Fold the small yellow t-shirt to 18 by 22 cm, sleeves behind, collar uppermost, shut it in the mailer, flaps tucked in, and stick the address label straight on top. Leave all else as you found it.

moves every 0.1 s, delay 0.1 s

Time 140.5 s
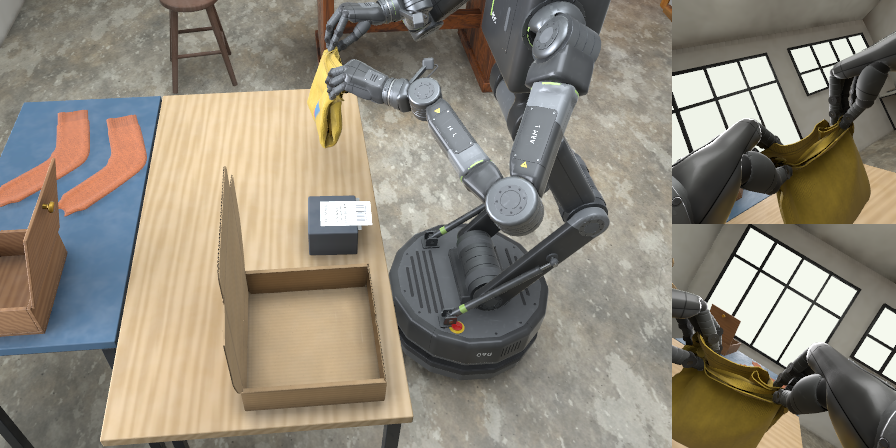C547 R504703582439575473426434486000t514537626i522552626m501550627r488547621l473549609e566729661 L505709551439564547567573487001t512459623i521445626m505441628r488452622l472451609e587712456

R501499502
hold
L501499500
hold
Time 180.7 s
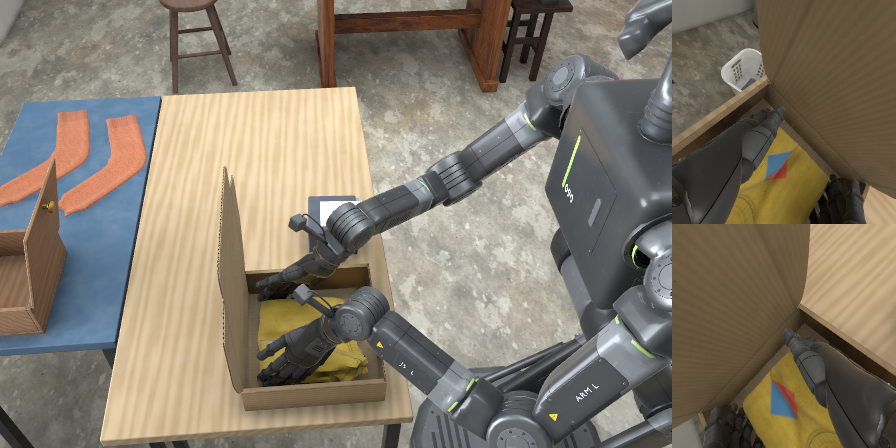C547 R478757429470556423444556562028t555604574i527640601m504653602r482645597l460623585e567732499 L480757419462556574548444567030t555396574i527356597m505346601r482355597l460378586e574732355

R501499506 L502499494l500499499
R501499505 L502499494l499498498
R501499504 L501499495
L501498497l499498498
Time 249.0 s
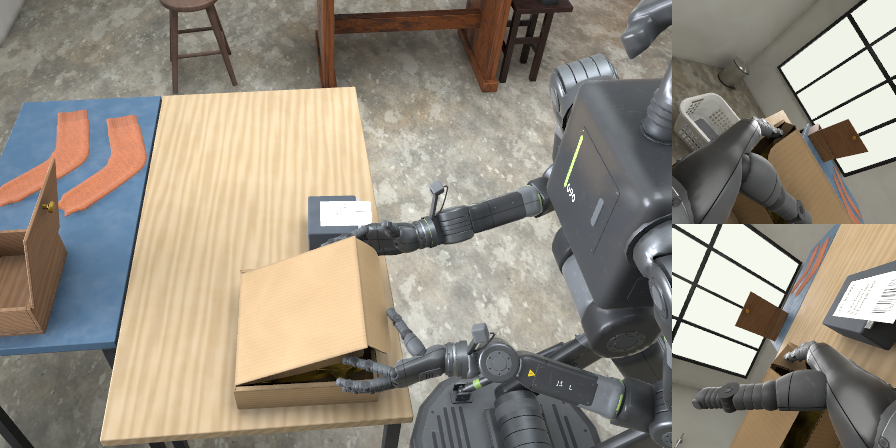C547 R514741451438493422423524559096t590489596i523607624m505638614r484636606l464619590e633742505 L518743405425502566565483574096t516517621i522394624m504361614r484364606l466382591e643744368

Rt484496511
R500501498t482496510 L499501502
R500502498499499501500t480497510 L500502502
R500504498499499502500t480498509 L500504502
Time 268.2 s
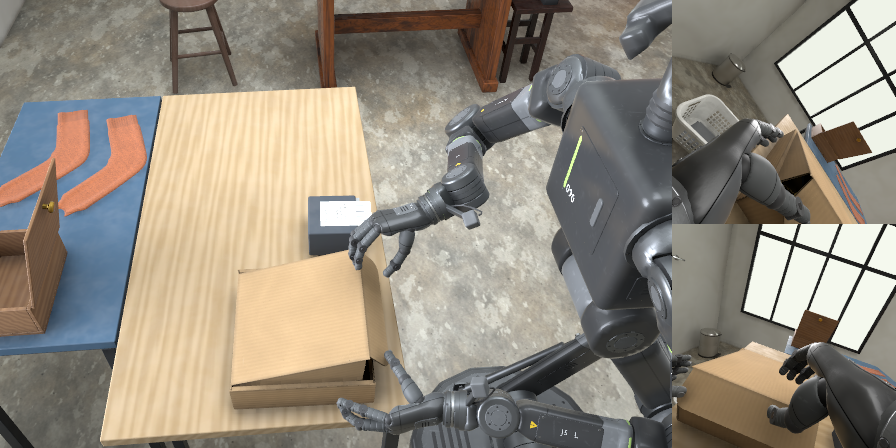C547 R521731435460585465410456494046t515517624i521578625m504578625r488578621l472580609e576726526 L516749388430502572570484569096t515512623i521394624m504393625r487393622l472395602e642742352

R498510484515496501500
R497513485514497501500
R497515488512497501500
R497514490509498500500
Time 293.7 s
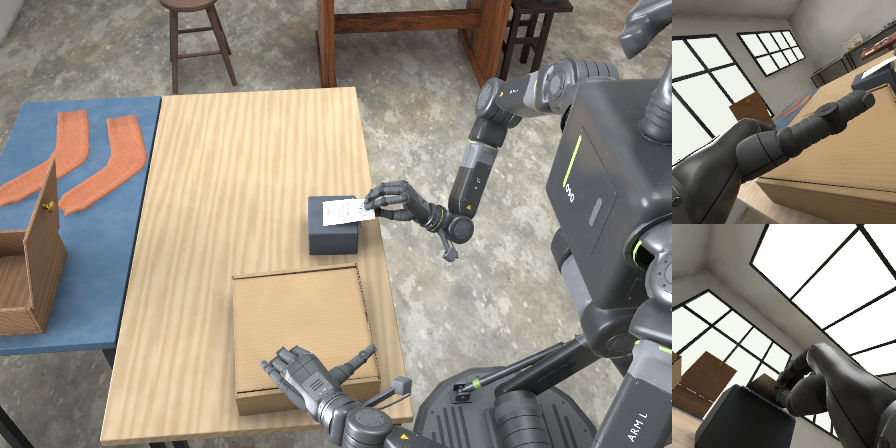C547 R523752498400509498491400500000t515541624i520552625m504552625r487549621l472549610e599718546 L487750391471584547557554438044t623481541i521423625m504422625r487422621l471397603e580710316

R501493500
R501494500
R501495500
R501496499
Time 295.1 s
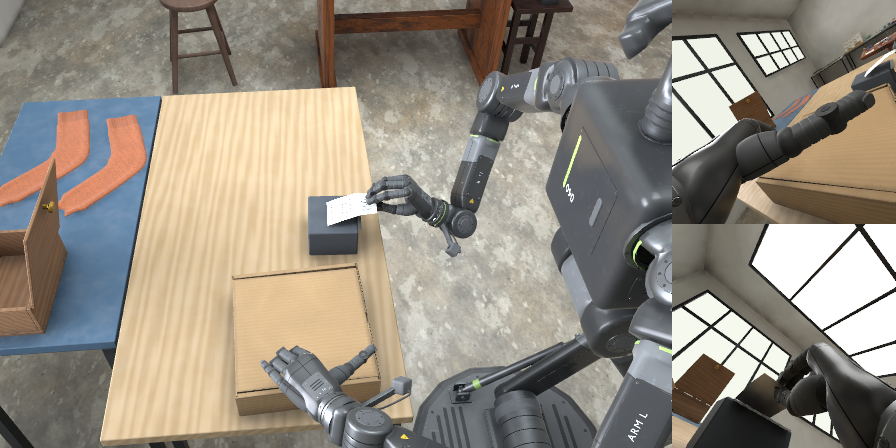C547 R524747498400508498492400500000t515541624i520552625m504552625r487549621l472549610e600714549 L487750391471584547557554438044t623481541i521423625m504422625r487422621l471397603e580710316

R502486497
R501486496501499500500
R501486494t501511496i500493497m500495497
R500487490500499498500
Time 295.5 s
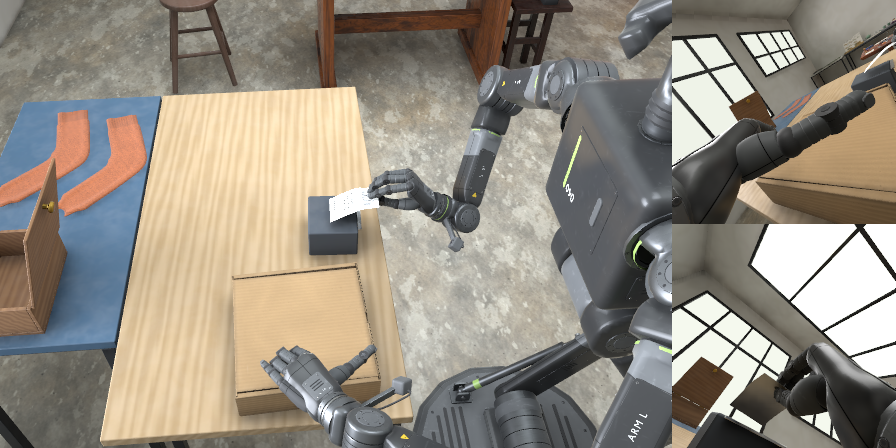C547 R525742496400509498491400500000t515541624i520552625m504552625r487549621l472549610e600712551 L487750391471584547557554438044t623481541i521423625m504422625r487422621l471397603e580710316

R499487487500499497500
R497487483501499497500
R495488479502499497500
R493489475501498496500 L500500499500501500500
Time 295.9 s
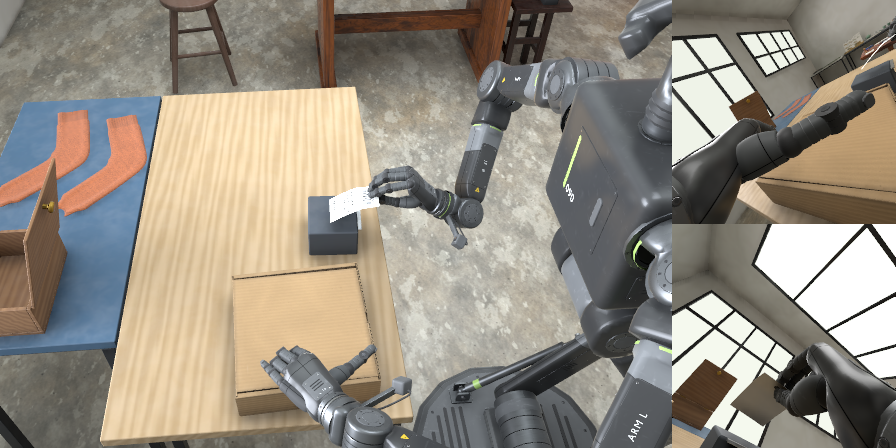C547 R524737491401513497487401499000t515541624i521552625m504551625r487549621l472549610e599711551 L487750391471584547557554438044t623481541i521423625m504422625r487422621l471397603e580710316

R492490473501498496500
R492490470501499496500 L500500500500502500500
R491492469501499496500e489511489 L500499501500503500500
R491493469501498496500e487512487 L500499500500504500500
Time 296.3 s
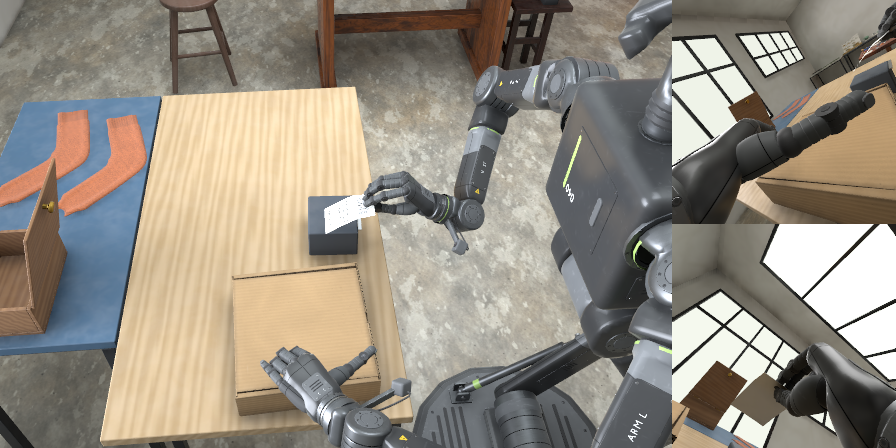C547 R520734479402519495482402497000t516541624i521552625m504551625r487549621l472549609e596715547 L487750391472584547555554437044t623481541i521423625m504422625r487422621l471397603e579710317

R490494469501498496500e488513486 L500499500500504500500
R491496469501498496500e490514485 L500500501501504500500
R491497471501498496500e490513484 L500499501501505500500
R490498472501498495500e489512484 L501500501500506500500
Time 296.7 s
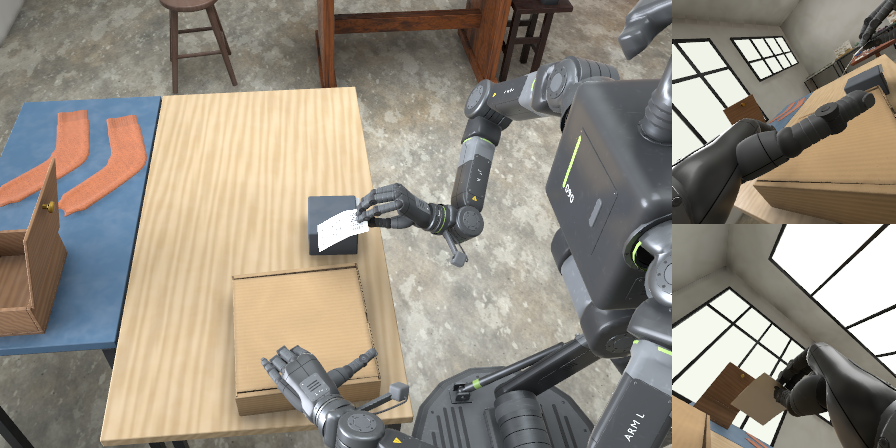C547 R516732466403524493476403495000t516541624i521552625m504551625r487549621l472549609e591721541 L487750391475583549551555434044t623481541i521423625m504422625r487422621l471397603e578712318

R490499472502498495500e489511483 L500499500500506500500
R490499472502498495500e488511482 L500500501500506500500
R489499472501498495500 L500500501500506500500
R488499471501498495500 L501500501500505500500
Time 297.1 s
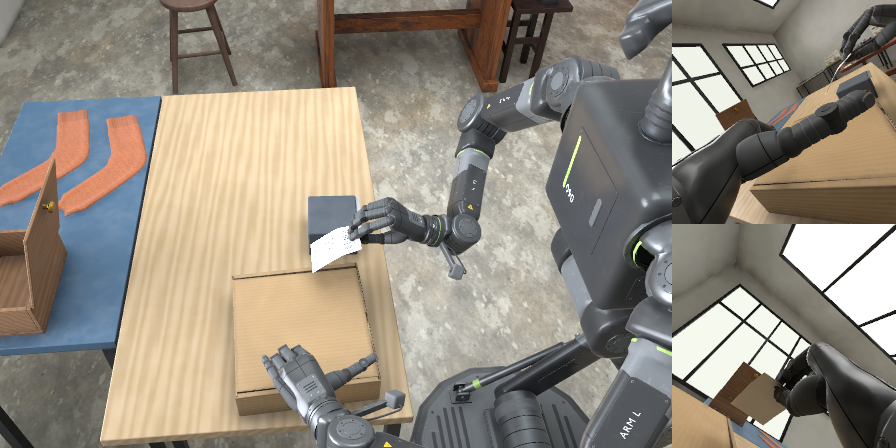C547 R512732454405531491469405492000t516541624i521552625m504551625r487549621l472549609e586725534 L487750392479583551545555430044t623481541i521423625m504422625r487422621l471397603e576712320

R488499471501498495500 L500499500500505500500
R488499471501498495500 L500499501500506500500
R487500471502498495500 L500499501500506500500
R487500473502499495500e485506477 L500499501500506500500
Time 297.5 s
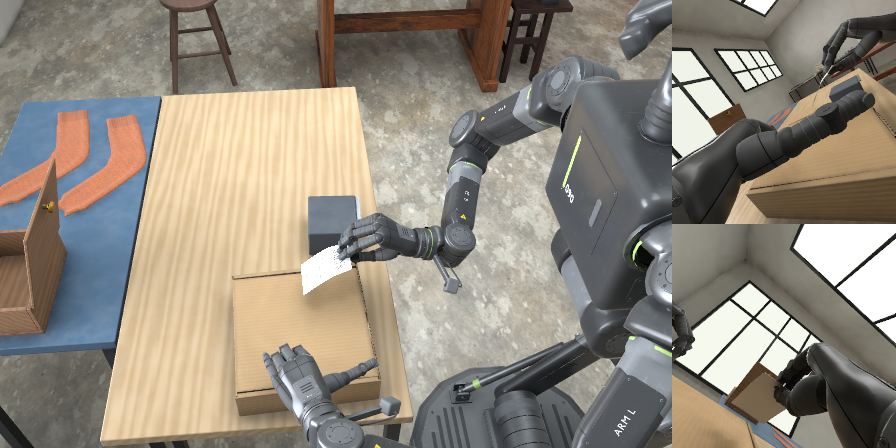C547 R506733442408538490463408490000t516541624i521552625m504551625r487549621l472549609e581730524 L487750392483583553540555426044t623481541i521423625m504422625r487422621l471397603e573712323

R489500475501499496500e486504479 L500499501500505500500
R490500478501499496500 L500499502500505500500
R492501480501498497500 L501500501499504500500
R493501484501499497500 L501499501499504500500
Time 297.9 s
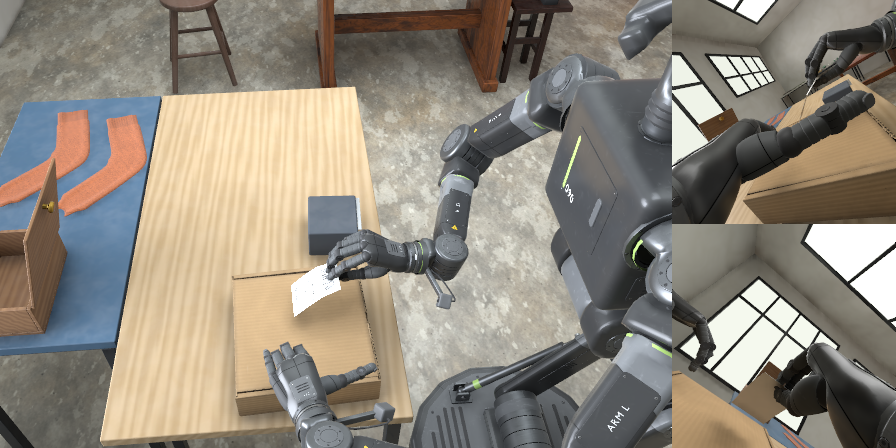C547 R501734432411544489457410488000t516541624i521552625m504551625r487549621l472549609e576731516 L487751392487583554534555424044t623481541i521423625m504422625r487422621l471397603e571712325

R494501486500499497500 L501499501500503500500
R495500489 L501499502500502500500
R497499493500499499500 L501499501500502500500
R499499496
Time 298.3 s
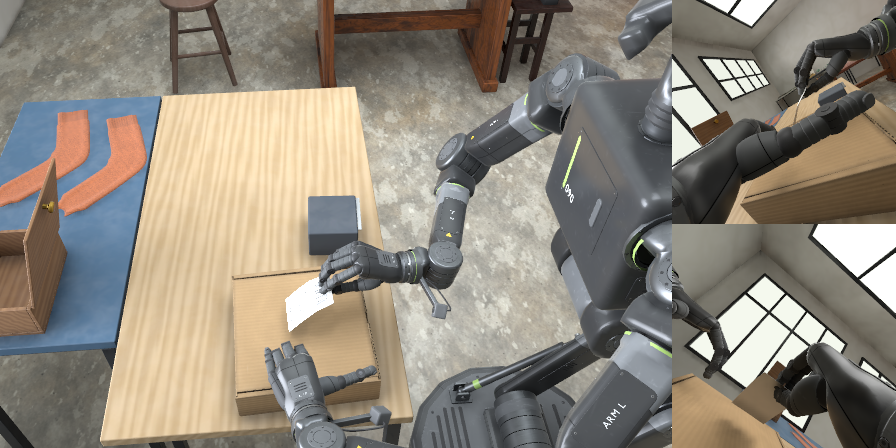C547 R498734426412547488455412487000t516541624i521552625m504551625r487549621l472549609e574732512 L488751392490583554531555422044t623481541i521423625m504422625r487422621l471397603e569711326

hold
hold
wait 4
R501499502
L502499501
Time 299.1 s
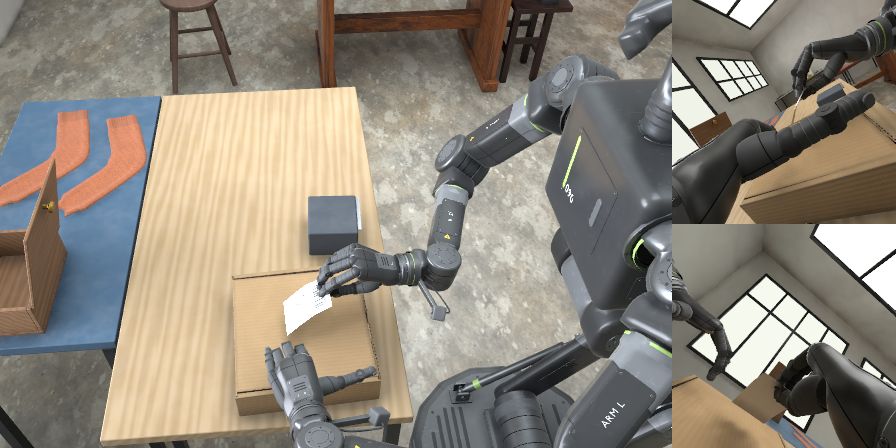C547 R498734425413547488454412486000t516541624i521552625m504551625r487549621l472549609e574732511 L488751392490583555531555422044t623481541i521423625m504422625r487422621l471397603e569711326

hold
hold
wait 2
R499499500
R497500500
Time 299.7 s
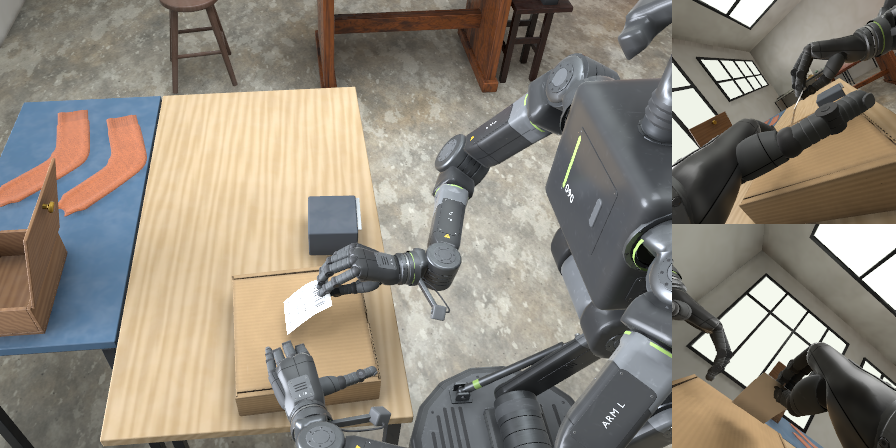C547 R498734426413547488454412486000t516541624i521552625m504551625r487549621l472549609e574732511 L488751392490583555531555422044t623481541i521423625m504422625r487422621l471397603e569711326

R496501500
R495503500
R495503499
R495504499i499494498m500494497
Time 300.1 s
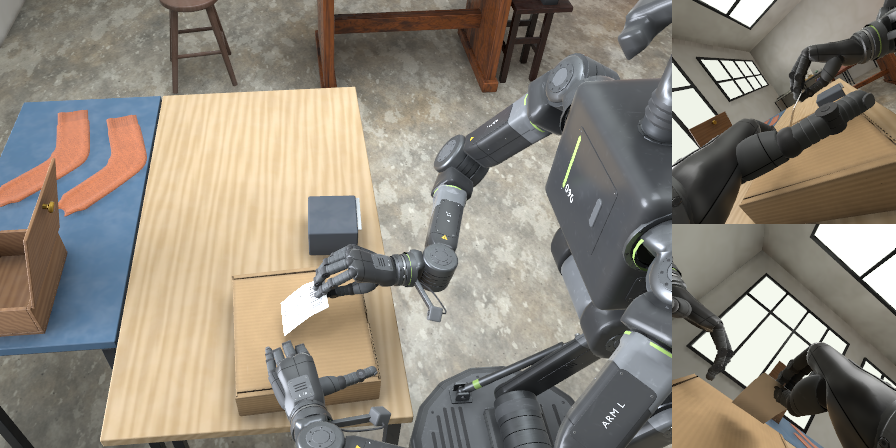C547 R496736425413547488454412486000t516541624i521552625m504551625r487549621l472549609e573732510 L488751392490583555531555422044t623481541i521423625m504422625r487422621l471397603e569711326

R495504499
R495505500
R496505500
R497506500
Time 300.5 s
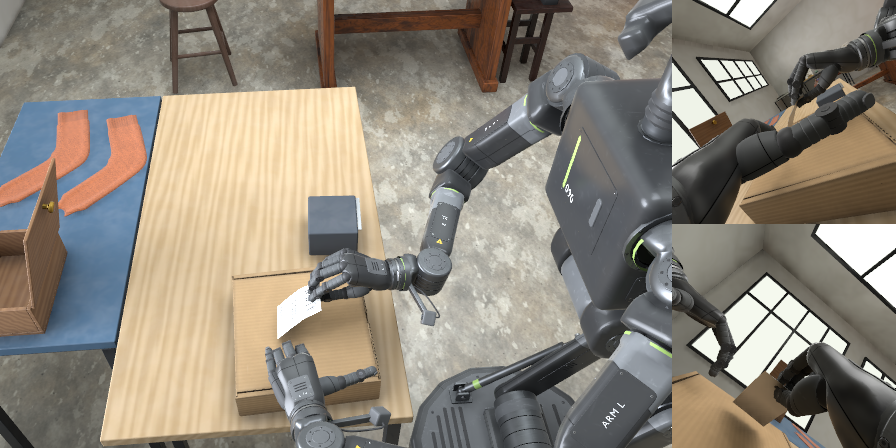C547 R493738425413547488454412486000t515541624i520553626m504551624r487549621l472549609e572732509 L488751392490583555531555422044t623481541i521423625m504422625r487422621l471397603e569711326

R498506500e497499498
R499507501
R501507501
R504506501500500501500 L500499503
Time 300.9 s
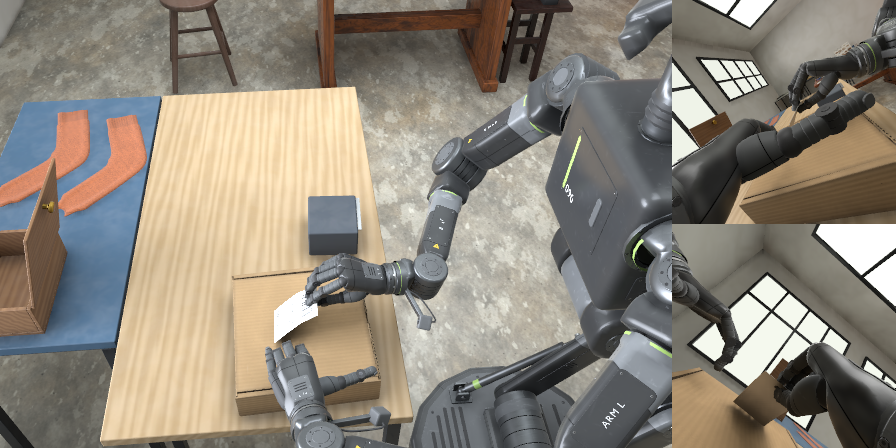C547 R492741425413547488454412486000t515541624i520553626m504551624r487549621l472549609e572732509 L488751392490583555531555422044t623481541i521423625m504422625r487422621l471397603e569711326

R506506501 L500499506
R507506502 L499500510
R508506502500500501500 L499501513
R507506502t500510496i500492497m501496498 L499501516
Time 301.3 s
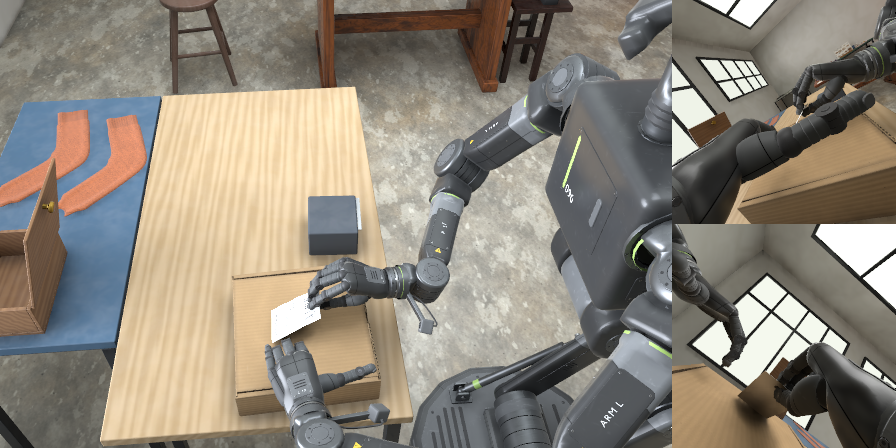C547 R494744425412546488455412486000t515541624i520553626m504551624r487549621l472549609e574733509 L487751395490583555530555422044t623481541i521423625m504422625r487422621l471397603e568712328

R506507502500500501500 L498501517
R505507501 L498502518
R504507501499500501500 L498502518500499500500
R504507501499500502500 L498502518
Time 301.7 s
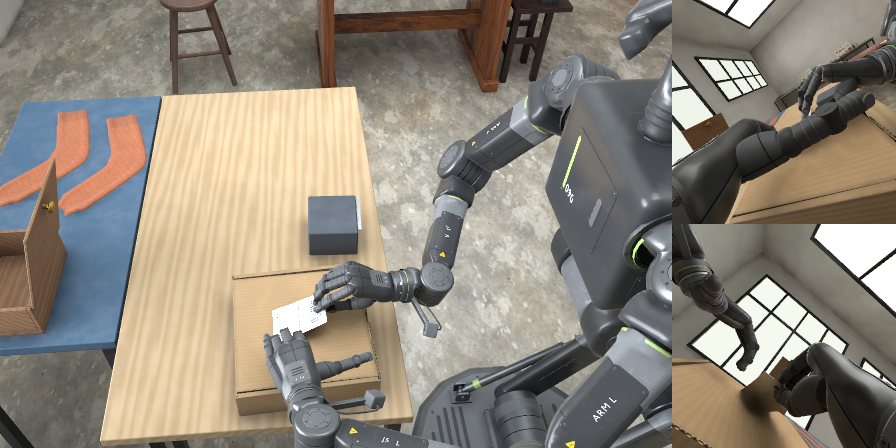C547 R496747425412545488456411486000t515541624i521552625m504551625r487549621l472549609e575734509 L486752402490583555531555422044t623481541i521423625m504422625r487422621l471397603e566713331

R504506501 L498501518
R504506501 L498502516
R503504501500500501500 L499501514
R503503500 L499500511
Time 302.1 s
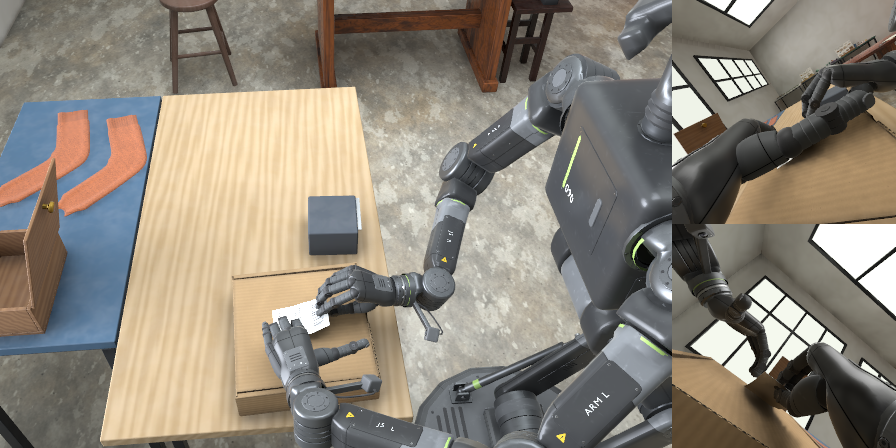C547 R497750426411544488458410487000t515541624i521552625m504551625r487549621l472549609e576735508 L485754409490583554531555422044t623481541i521423625m504422625r487422621l471397603e564714335

R502501500 L499499508
hold
R501500501 L501499502
L501499500499500500500
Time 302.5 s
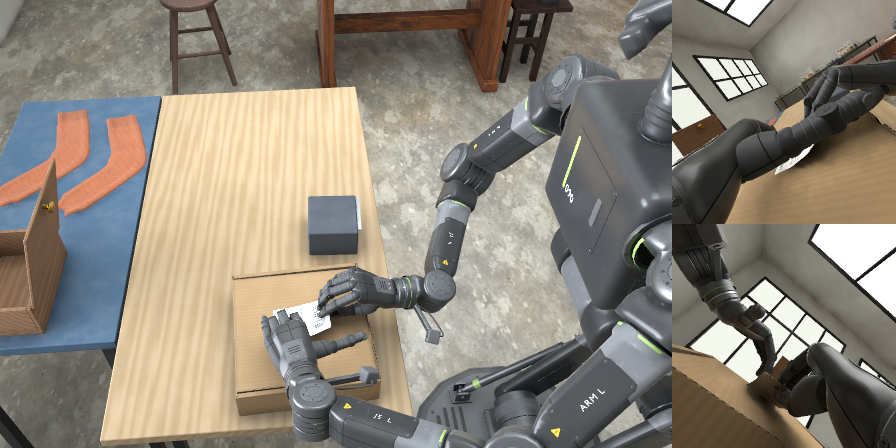C547 R498751426411543488459410487000t515541624i521552625m504551625r487549621l472549609e577735508 L484754411490583554531555422044t623481541i521423625m504422625r487422621l471397603e564714336

hold
hold
L501500501
L501501503
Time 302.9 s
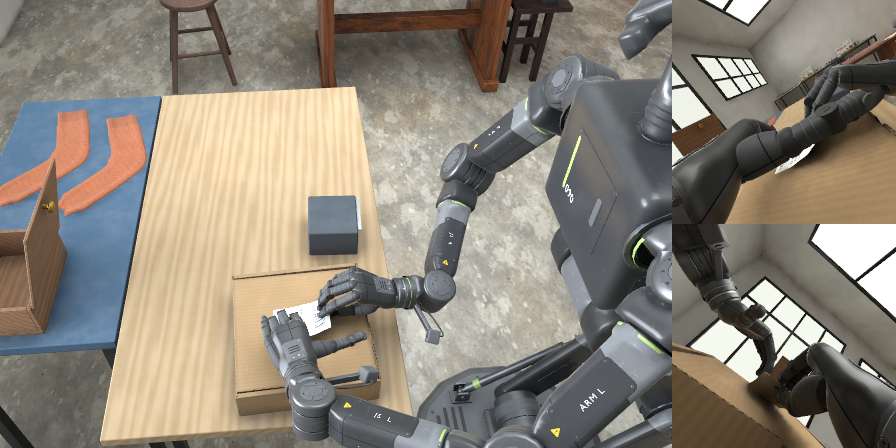C547 R498751426411543488459410487000t515541624i521552625m504551625r487549621l472549609e577735508 L484754411490584554531554422044t623481541i521423625m504422625r487422621l471397603e563714336

L500502505
L500502505
R501499500500499501500 L500502505
L500502505
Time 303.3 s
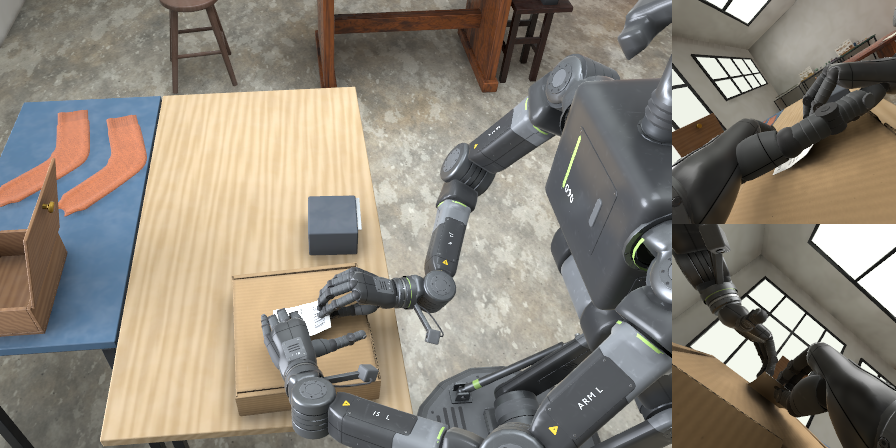C547 R498751426411543488459410487000t515541624i521552625m504551625r487549621l472549609e577735508 L484755413490584554531554422044t623481541i521423625m504422625r487422621l471397603e563714338

R501499501500499500500 L500502505
R501499501 L499502505
L499502505
L499502505
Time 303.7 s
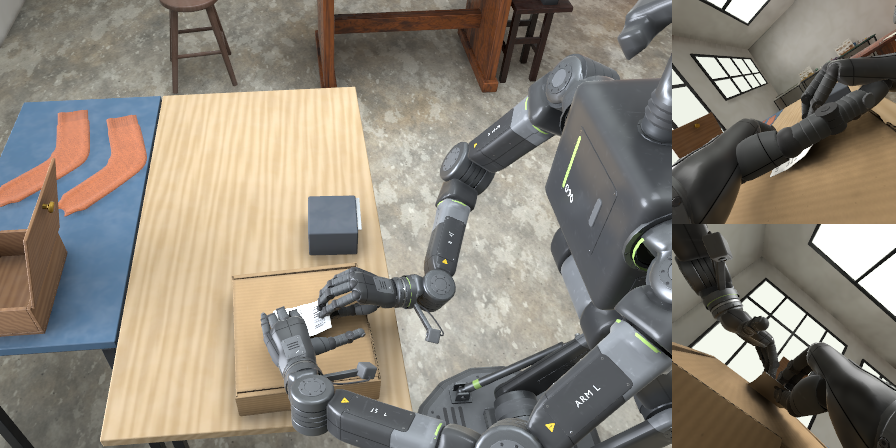C547 R498751426411543486459410486000t515541624i521552625m504551625r487549621l472549609e577735509 L484756415490584554531554422044t623481541i521423625m504422625r487422621l471397603e562715340

R501499501500499500500 L500502505
L500502505
L500502505
R501499500 L500502503
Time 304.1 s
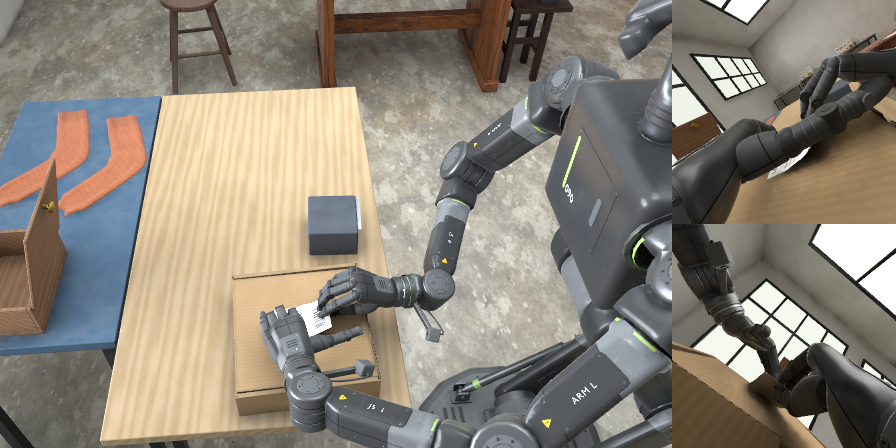C547 R498751426411543486459410486000t515541624i521552625m504551625r487549621l472549609e576735509 L483758417490584554531554422044t623481541i521423625m504422625r487422621l471397603e561715342

L501502501
L501502500
L501501501
L501501501
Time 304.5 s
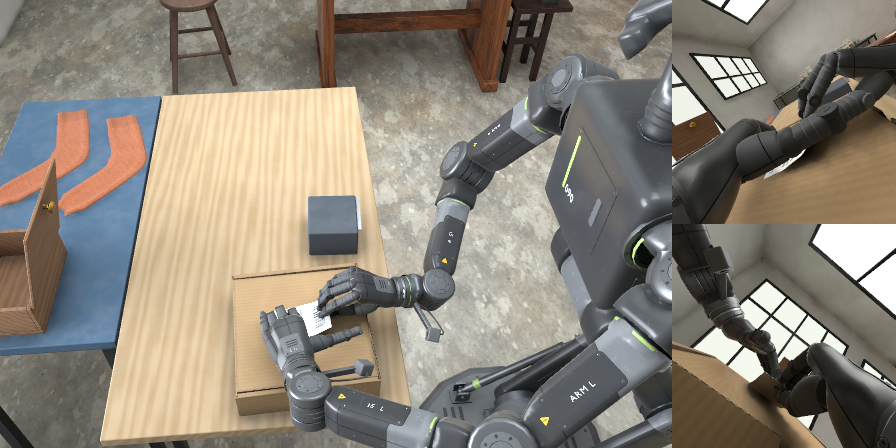C547 R498751426411543486459410486000t515541624i521552625m504551625r487549621l472549609e576735509 L483759417490584554531554422044t623481541i521423625m504422625r487422621l471397603e561716343

L501501500
L501502500
L501502501m500501500
L501503501m500502501
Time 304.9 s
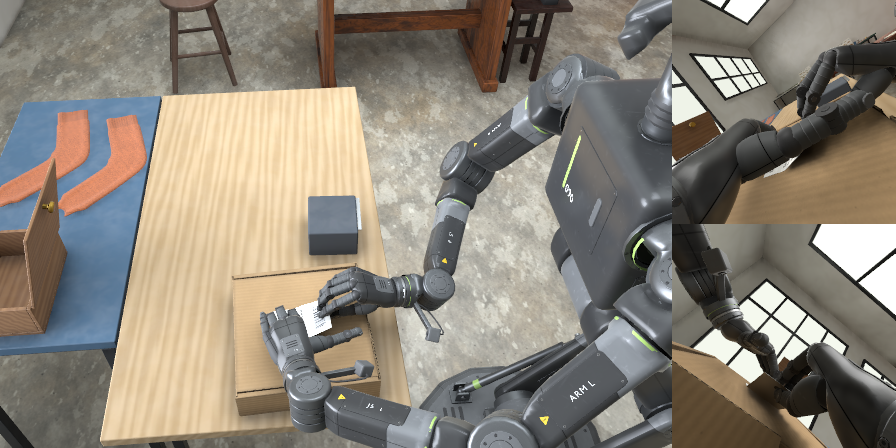C547 R498751426411543486459410486000t515541624i521552625m504551625r487549621l472549609e576735509 L483760417490583554531554422044t623481541i521423625m504421625r487422621l471397603e561716343

L501504501m500504501
L501505501m500504502
L501499500500500500500m500505502
hold
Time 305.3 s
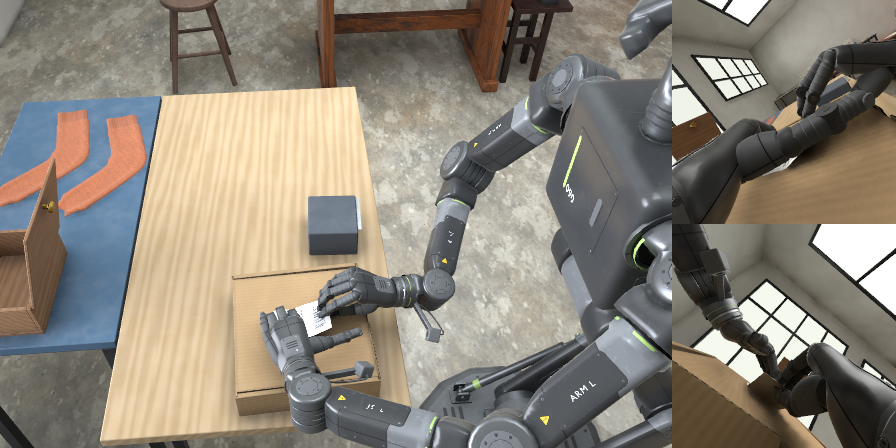C547 R498751426411543486459410486000t515541624i521552625m504551625r487549621l472549609e576735509 L483760417489583555531555422044t623481541i521423625m504422625r487422621l471397603e561716343

Lm499505500
L501501501499500499500m499504498
Lm499501497
Lm500498497
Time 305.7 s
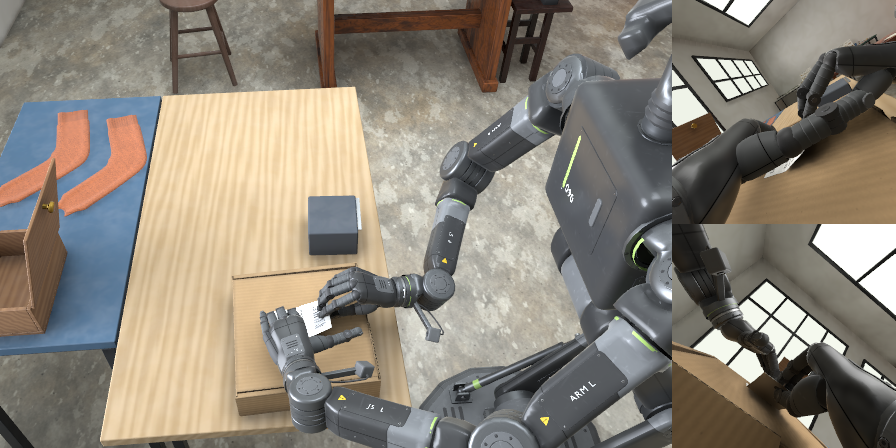C547 R498751426411543486459410486000t515541624i521552625m504551625r487549621l472549609e576735509 L483759418489583555531555422043t623481541i521423625m504423626r487422621l471397603e561716343

Rt500508497i500495498 Lm500498497
Rt500503499i500498499m500498499 L501500500m501498498
Rt500499500i500501500m500501500 Lm501499500
Rt500499500r500502500l500502500 L501500500m500501502
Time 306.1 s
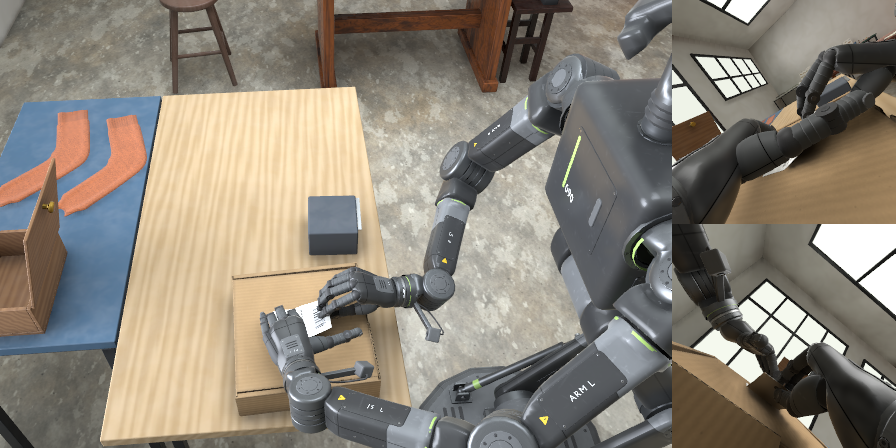C547 R498751426411543486459410486000t516540624i522552625m504551625r487549621l472549609e576735509 L483760417490583554531555422044t623481541i521423625m504421623r487422621l471397603e561716343

Rt500498500i500502500m500502500r500503500l500503500
Rt500498500i500503500m500503500r500504500l500503500 L501500500m500502502
Rt500494500i500507500m500507500r500506500l500505500 L501501500m500503502
Rt500491500i500508500m500509500r500509500l500512500 L501502501m500504502
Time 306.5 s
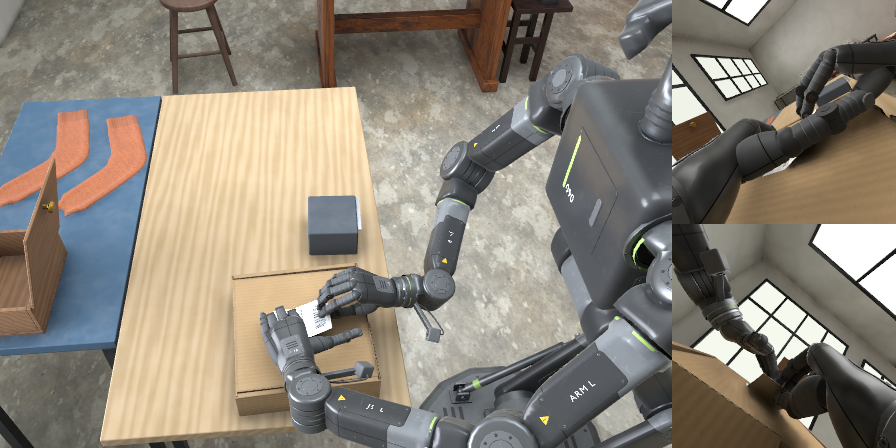C547 R498751426411543486459410486001t516538624i521554625m504553625r487552621l472552609e576735509 L483760417489583554531555422044t623481541i521423625m504421625r487422621l471397603e561716343

Rt499491500r500509501l500510500 Lm499505502
R502499501t499493500m500504501
R504498501t499496500l501504500 Lm499504500
R507497502t499498500r500501500 Lm499503498
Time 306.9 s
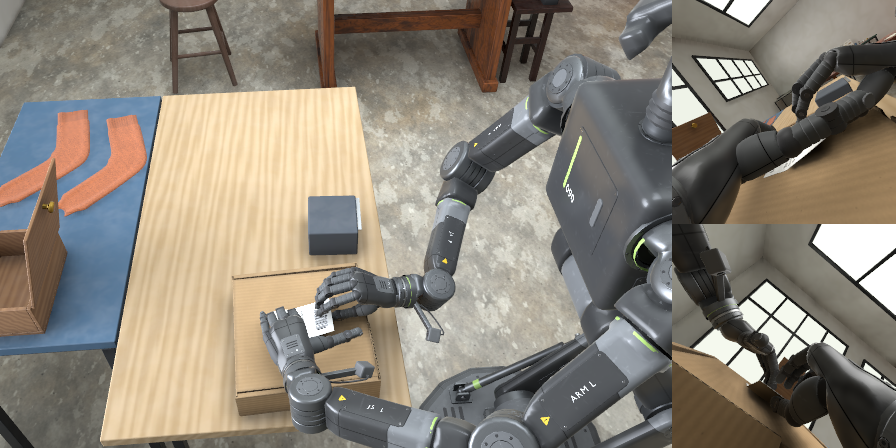C547 R498751426411543486459410486020t516527624i521562625m504562625r487562622l472563609e577735509 L483759417489583555531556423043t623481541i521423625m504423627r487422621l471397603e562716343

R510495502 L501504500m499501497
R513494502t499501500 Lm500500497
R515493502t499502500 Lm500501497
R515492502t499503500 Lm501502499
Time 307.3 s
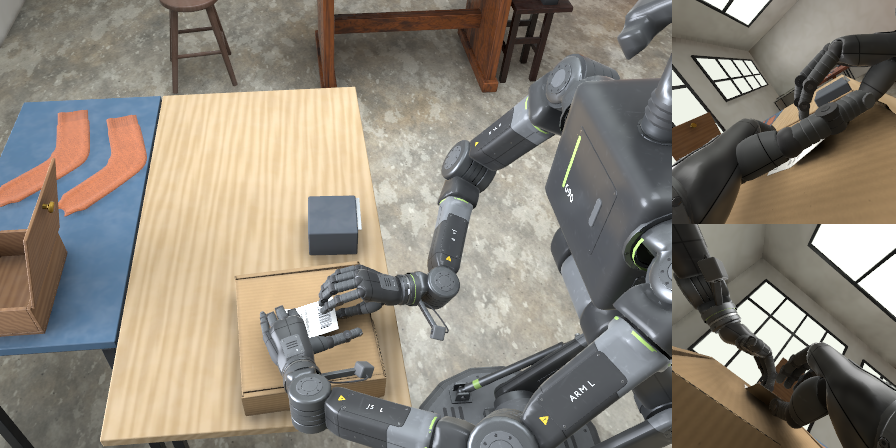C547 R501750426411543486459410486022t515526625i521562625m504563625r487563622l473565609e579735511 L483760417489583555531555422044t623481541i521423625m504421624r487422621l471397603e562716343

R515491503t500504500 Lm501503501
R514491505 Lm501505502r500500501
R513492506t500503500 Lm500508502
R512492507 Lm500508502
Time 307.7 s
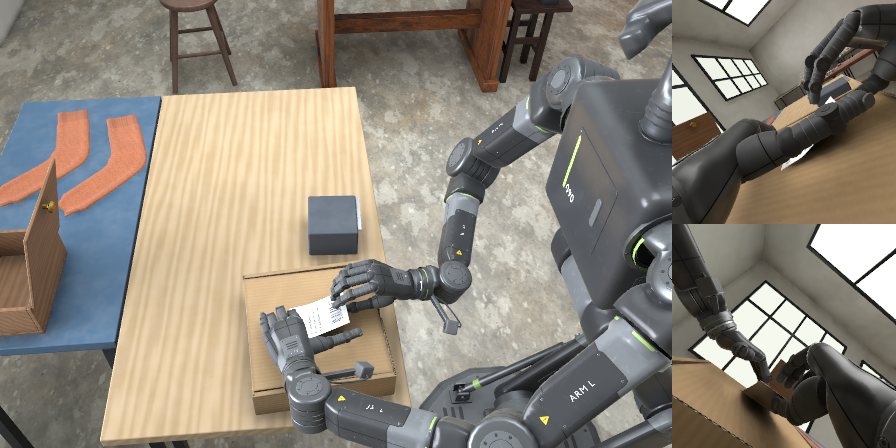C547 R507746428411543486459410486018t515529625i521562625m504563625r487563622l473565609e581735514 L483760417489583555531555422044t623481541i521422625m505423624r487422622l471397603e562716343

R511492508 Lm499507502
R510491509t500501499 Lm498504502
R509492510 Lm498501500
R508493509t501500499 Lm498498499
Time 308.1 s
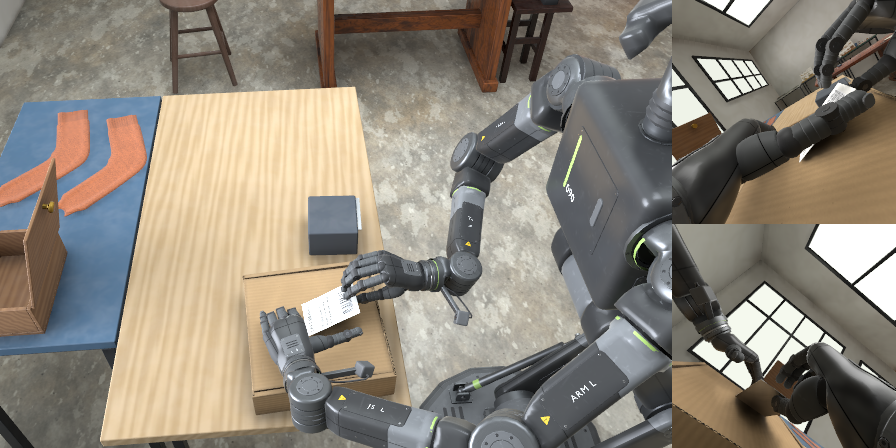C547 R512743431411543486459410486016t515531624i521562625m504563625r487563622l473565609e584734518 L483759417489583555531556423042t623481541i521422625m504425627r487422622l471397603e562716343

R506494508 Lm499496497
R504495506e499496507 Lm500495497
R503496505t500499501 Lm502496497
Lm503498500
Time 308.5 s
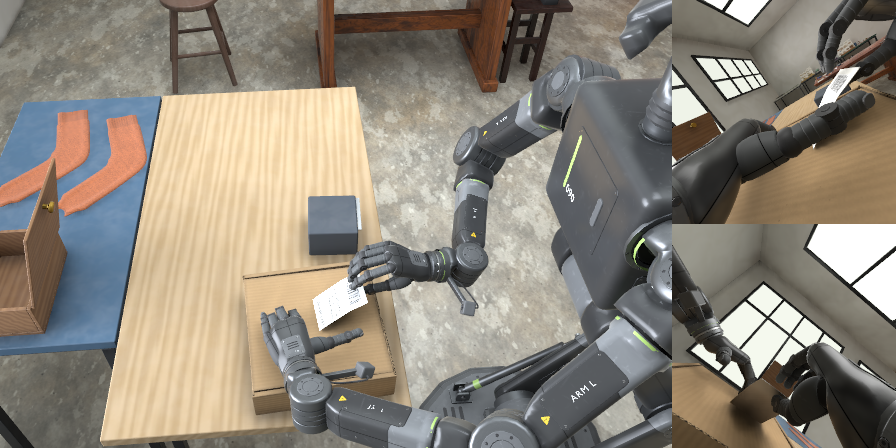C547 R514741434411543486459410486016t515531624i521562625m504563625r487563622l473565609e584733522 L483760417489583555531555422045t623481541i521422625m503420623r487421622l471397603e562716343

Lm501502502r500501499
hold
Lm499503501
Lm498505501
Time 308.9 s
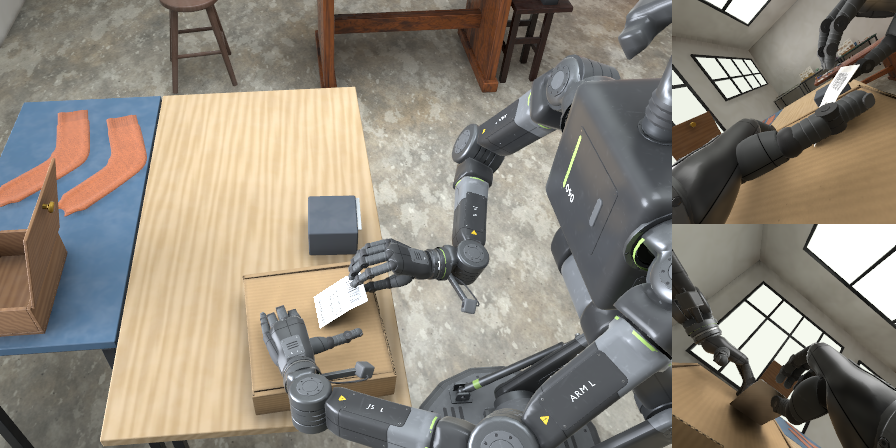C547 R514741434411543486459410486017t515530625i521562625m504563625r487563622l473565609e584733522 L483760417489583554531555422045t623481541i521422625m505420625r487422621l471397603e562716343

Lm498507502
Lm498508502
R500499499 Lm499509501
Lm500508499
R499500499 Lm500507497
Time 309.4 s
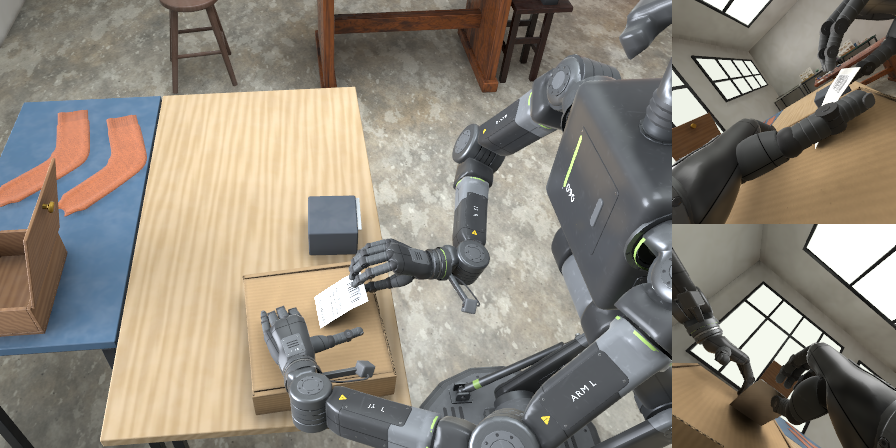C547 R515741434411543486459410486017t515530625i521562625m504563625r487563622l473565609e584733522 L483759418489583555530555423043t623481541i521422625m503423627r487422621l471397603e562716343

Lm501504497
Lm501501497
R500499500 Lm501502497
hold
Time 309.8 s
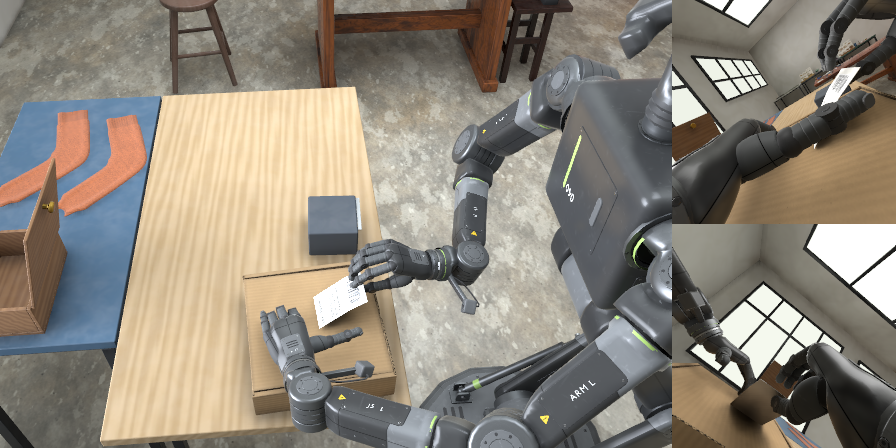C547 R514741434411543486459410486017t515530625i521562625m504563625r487563622l473565609e584733521 L483760418489583555531555422044t623481541i521422625m504421625r487422621l471397603e561716343

R500498500 Lm500504499
R500497500 Lm500505501
R499495499 Lm499507502
R498494499 Lm498508502
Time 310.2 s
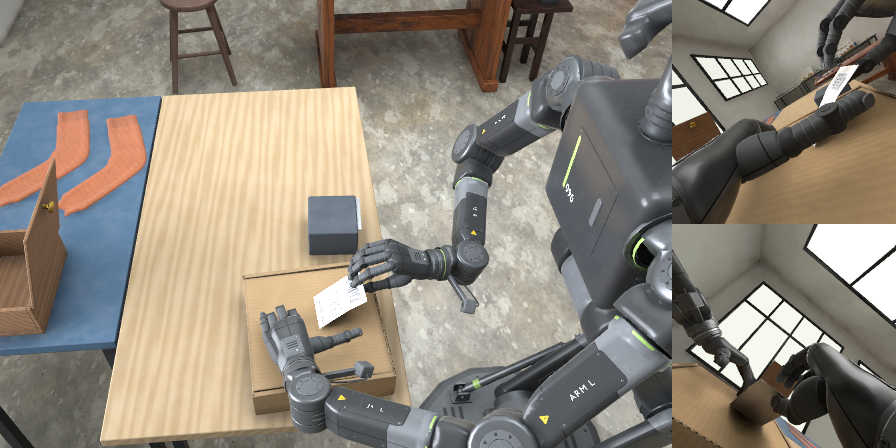C547 R514740434411543486459410486017t515530625i521562625m504563625r487563622l473565609e584733522 L483760418489583555531555422044t623481541i521422625m505421624r487422621l471397603e561716343

R496492499 Lm498508502
R495491499
R494491498t500499500 L500502499m499505500
R493491497 L500499497m500503498
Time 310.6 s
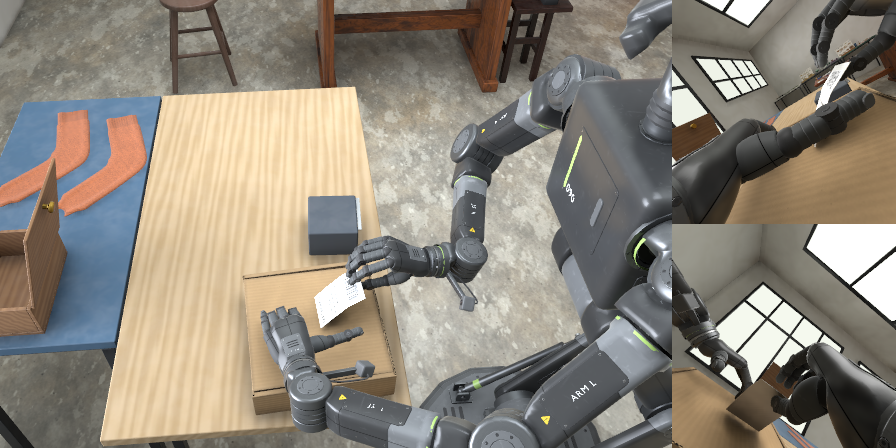C547 R513737434411543486459410486017t515530625i521562625m504563625r487563622l473565609e583732521 L483759418489583555530555423043t623481541i521422625m503424627r487422621l471397603e562716343

R493491497 L500495495m501500497
R493490497 L501491492m502496497
R494490496 L504489490m502496498
R494491496t500501499 L507490487m500498500
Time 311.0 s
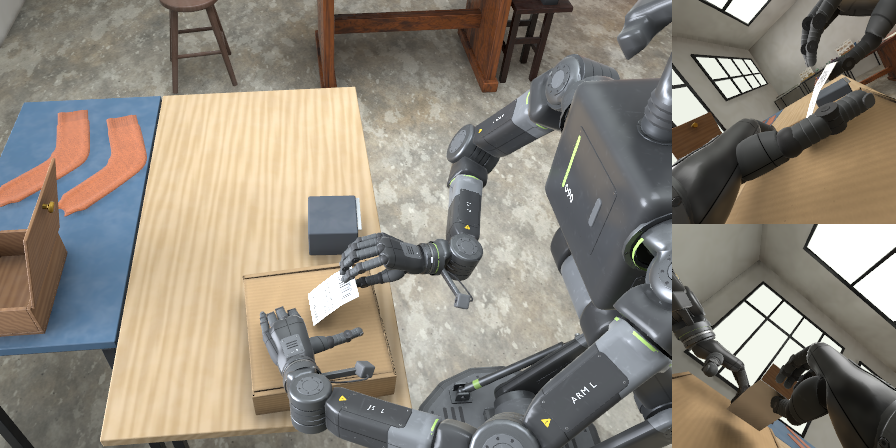C547 R509734432411543486459410486018t515529625i521562625m504563625r487563622l473565609e581732520 L483757415490583554531555422044t623481541i521422625m504422624r487422621l471397603e562715339

R494493496 L510492484m499500501
R495494496 L512494482
R496495497 L513496480
R497496498 L515497480
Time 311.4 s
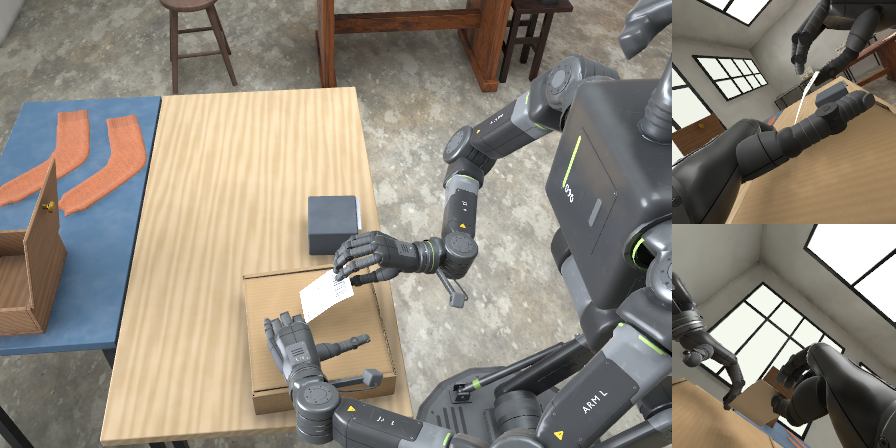C547 R507731431411543486459410486017t515530624i521562625m504563625r487563622l473565609e579732518 L487754408489584554531554422044t623481541i521422625m504422625r487422621l471397603e567714332

R498497499t500500501 L515497481
L512497485
L508498490
hold
